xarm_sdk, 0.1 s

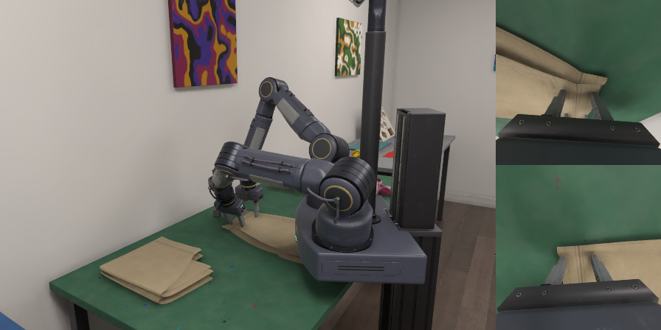R 359 -430 817, -4 -9 -99, -91 41 0, 48. L 406 -319 820, -19 -43 -88, 91 -41 1, 49. Base. Camera 210 1107 1416, 10 -97 -24, -100 -10 -2
right.set_servo_cartesian([359.0, -429.9, 817.3, -179.8, -5.8, -114.3])
right.set_gripper_position(374)
left.set_servo_cartesian([406.1, -319.4, 820.3, 179.7, 28.0, 65.6])
left.set_gripper_position(376)
base.move(0.0, 0.0, 0.0)

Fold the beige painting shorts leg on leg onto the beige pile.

right.set_servo_cartesian([355.9, -428.3, 814.8, -179.8, -6.2, -114.3])
right.set_gripper_position(335)
left.set_servo_cartesian([402.8, -319.0, 816.3, 180.0, 28.0, 65.7])
left.set_gripper_position(330)
base.move(0.1, 0.1, 0.0)
